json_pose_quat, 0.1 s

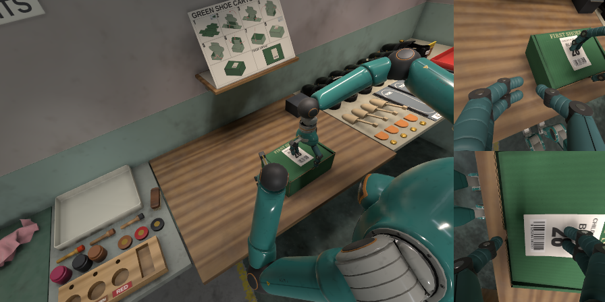R 445 -48 123, -9 -1 -100, 99 5 -9, 90, tips 0 -49 145, 12 58 145, -12 58 145. L 416 159 185, 50 -36 -79, -35 -92 19, 18, tips 0 18 145, 12 -17 147, -12 -17 146. Base. Camera 26 475 824, 66 -29 -70, -52 -85 -14
{"right": {"position": [0.445, -0.048, 0.123], "rotation": [0.029, -0.687, -0.726, 0.033], "gripper": 0.090, "thumb": [0.000, -0.049, 0.145], "index": [0.012, 0.058, 0.145], "middle": [-0.012, 0.058, 0.145]}, "left": {"position": [0.416, 0.159, 0.185], "rotation": [0.147, 0.935, -0.144, 0.290], "gripper": 0.018, "thumb": [0.000, 0.018, 0.145], "index": [0.012, -0.017, 0.147], "middle": [-0.012, -0.017, 0.146]}, "base": [0.000, 0.000, 0.000]}

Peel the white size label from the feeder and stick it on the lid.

{"right": {"position": [0.446, -0.049, 0.119], "rotation": [0.033, -0.687, -0.725, 0.040], "gripper": 0.092, "index": [0.012, 0.058, 0.146], "middle": [-0.012, 0.059, 0.146]}, "left": {"position": [0.418, 0.159, 0.185], "thumb": [0.000, 0.019, 0.145], "middle": [-0.012, -0.016, 0.146]}}
